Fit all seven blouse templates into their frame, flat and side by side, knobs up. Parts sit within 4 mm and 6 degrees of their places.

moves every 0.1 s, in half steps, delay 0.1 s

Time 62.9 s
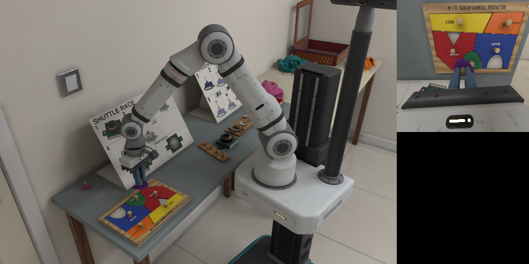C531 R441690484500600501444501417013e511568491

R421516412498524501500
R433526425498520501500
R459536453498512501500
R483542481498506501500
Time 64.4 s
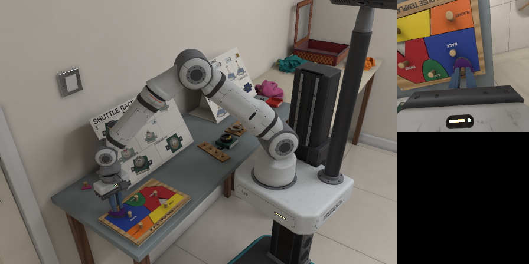C531 R425700466500600500429500430013e494582480

R500504500
R500506500
R500508500
R500510500
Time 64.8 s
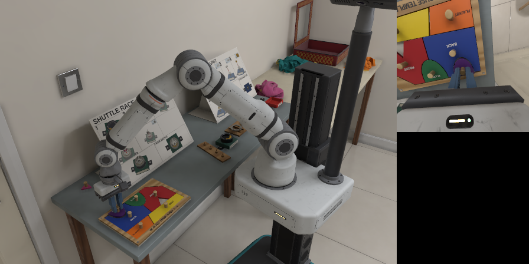C531 R425702466500600500429500430013e494583480

R501508502
R500506500
R500504500
hold
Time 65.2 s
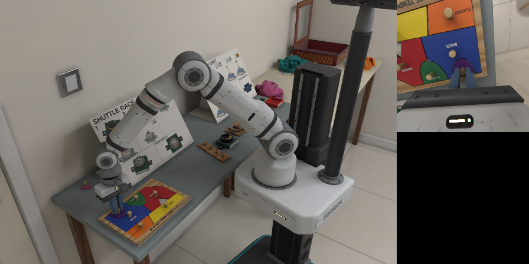C531 R425703466500600500429500430013e493584480

hold
R500502500500500500515
hold
hold
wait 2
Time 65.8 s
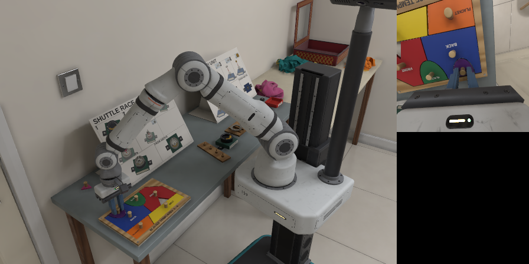C531 R425704466500600500429500430022e493584480

hold
R500498500
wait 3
R500482500
R498462501
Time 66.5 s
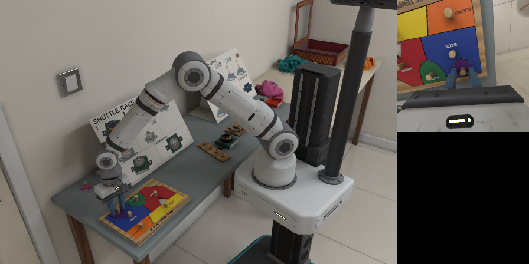C531 R425704466500600500429500430028e493584480

R486438508500492500500
R467430519500484500508
R436450538500476500500
R410480553500470500500
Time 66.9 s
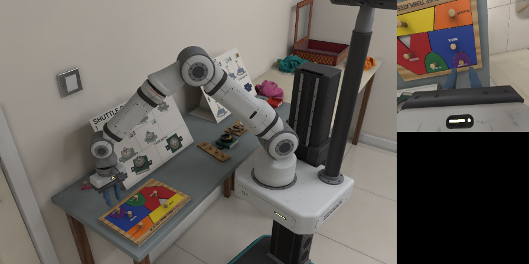C531 R422692468500600500433500426028e496581482

R397500564500466500500
R400504566501462502500
R412506577501462502500
R423508587501464502500
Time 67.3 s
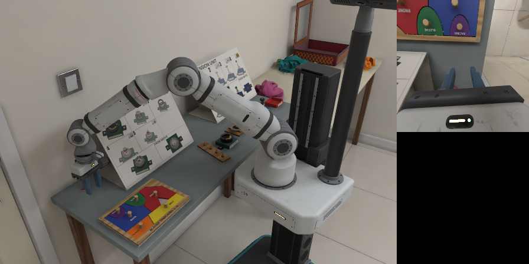C531 R401689480500600500454500411036e485592488

R442510592501468502500
R461510585501474502500
R477516565501484502500
R486522541500490500500
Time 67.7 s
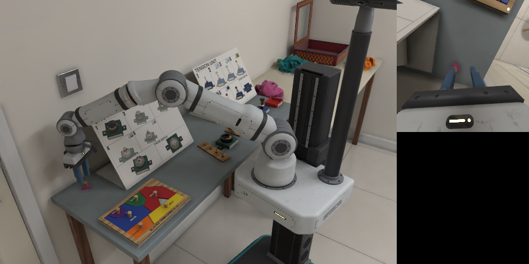C531 R388691499500600500476500403036e476605497

R495520518
R500514504
hold
R500502500
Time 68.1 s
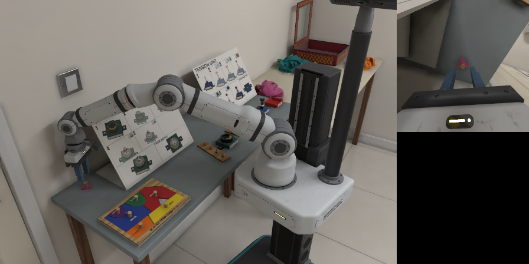C531 R386695505500600500480500402036e474609500

hold
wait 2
R498510501
R498522501
R498534501
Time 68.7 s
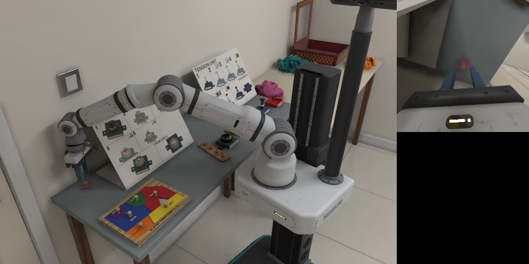C531 R386696505500600500480500402036e474610500

R500534500501498502492
R500528500
R499516498500500500500
hold
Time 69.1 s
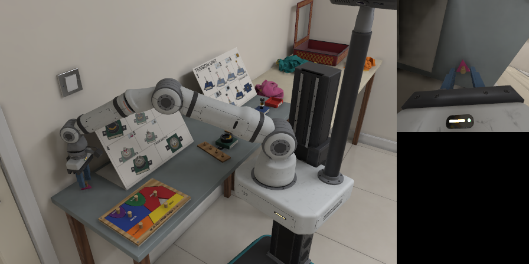C531 R386703505499600500481500402036e473612500

R500500500
R501498502500500500480
hold
R500500500
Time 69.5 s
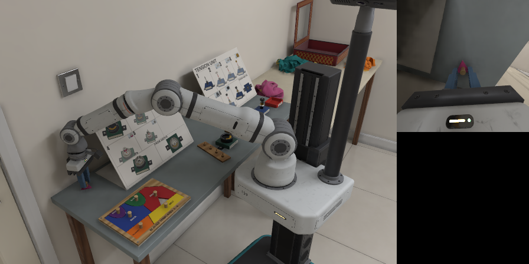C531 R386704505500600500481500402019e472613500

hold
hold
R500500500500500500495
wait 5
R500480500500502500500
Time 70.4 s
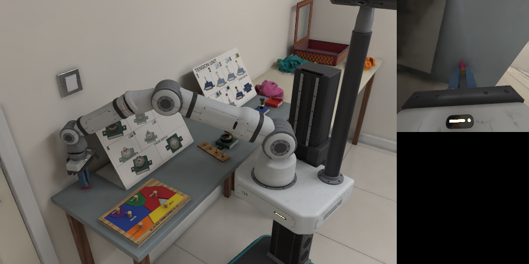C531 R386704505500600500481500402013e472613500

R501458497500506500500
R498434481500516500500
R501426462500528500500
R521446440500538500500
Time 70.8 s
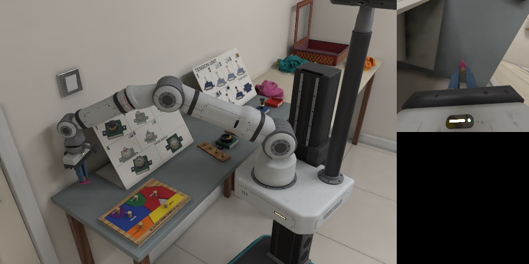C531 R385694502500600500472500404013e474610499

R551478429500546500500
R580494438499552498500
R600498460499554498500
R609498475498556501500
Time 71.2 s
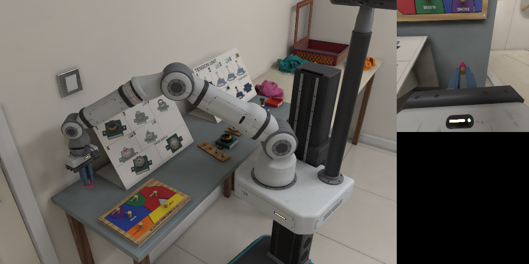C531 R398689489500600501440500420013e481596492

R612498481500558500500
R611500483499560498500
R610500486498558496500
R612500487499558498500
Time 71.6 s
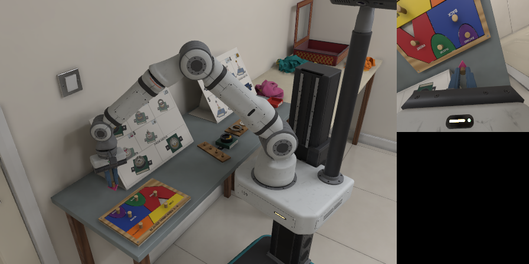C531 R422689485499600500412499452013e496579490

R612502487499556498500
R612504487499552498500
R612508487499550498500
R606514488500542500500
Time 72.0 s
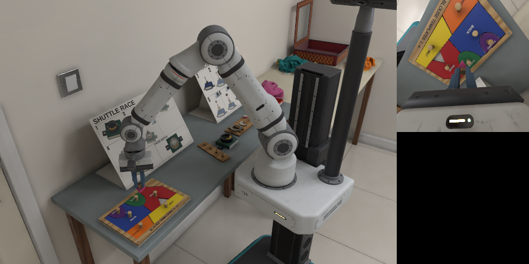C531 R446690482499600500400499491013e511568489

R592524490500534500500
R557534494499522498500
R521540497499512498500
R502534499
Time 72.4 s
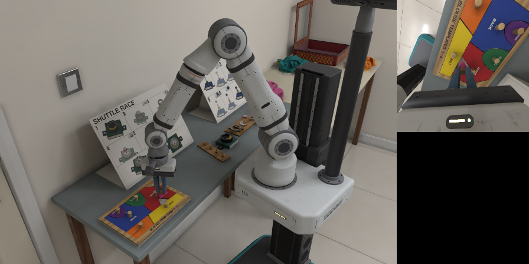C531 R463696480499600500401499513013e519564488

R500522500
hold
hold
hold
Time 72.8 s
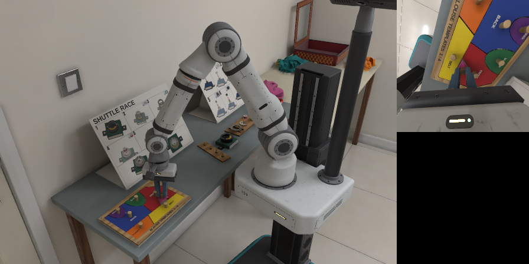C531 R463700480500600500401500514013e515566488

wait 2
R501504502
R503508501
R503510501
R500510500
R498510501
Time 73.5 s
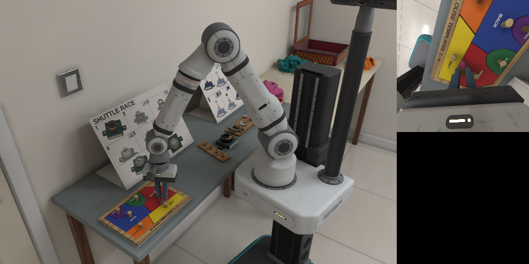C531 R463701481500600500401500514013e514566488

R498508501
R500506500
hold
hold
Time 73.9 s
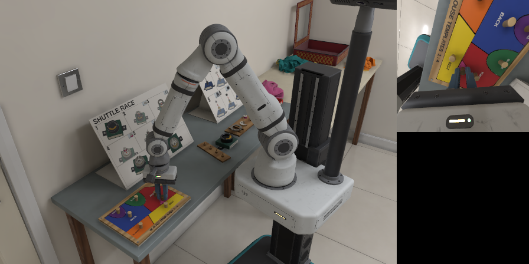C531 R463703481500600500401500514013e513567488

R500502500500500500515
hold
hold
hold
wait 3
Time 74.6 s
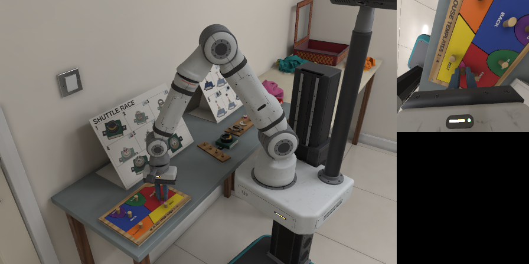C531 R463703481500600500401500514018e512567487

hold
R500496500500500500512
R500480500
R500458500
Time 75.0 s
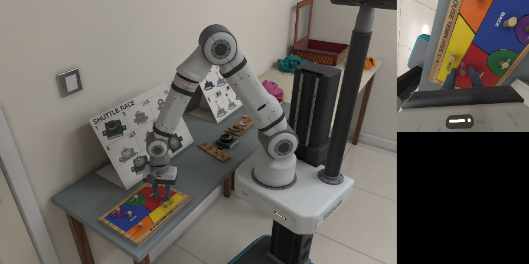C531 R463703481500600500401500514037e512567487

R502426499
R502402499
R500398500
R500410500
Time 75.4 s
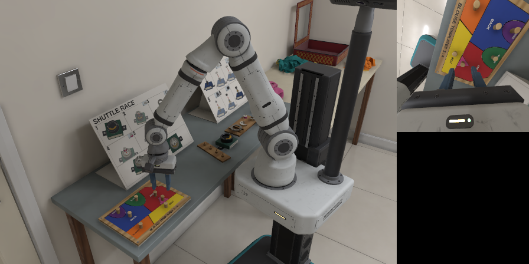C531 R463689480499600500401499514040e524561489

R497436499
R499460498
R500482500
hold
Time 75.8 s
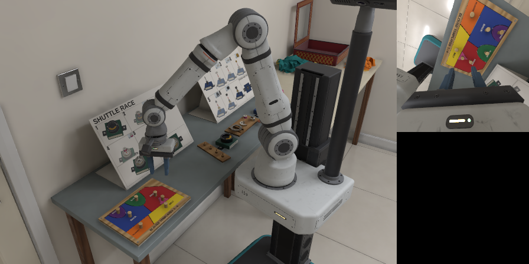C531 R463674480499600500401499514040e534557490

hold
hold
hold
hold
